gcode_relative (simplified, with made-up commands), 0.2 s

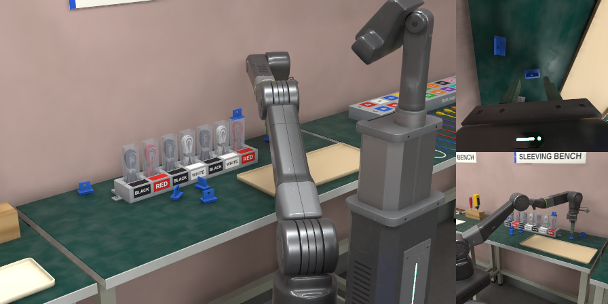R 640 -459 68, 0 0 -100, -96 -26 0, 48. Base. Camera -789 907 739, 73 -59 -35, -63 -77 -1

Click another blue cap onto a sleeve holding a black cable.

G91 G1 X-0.3 Y-0.1 Z-0.4
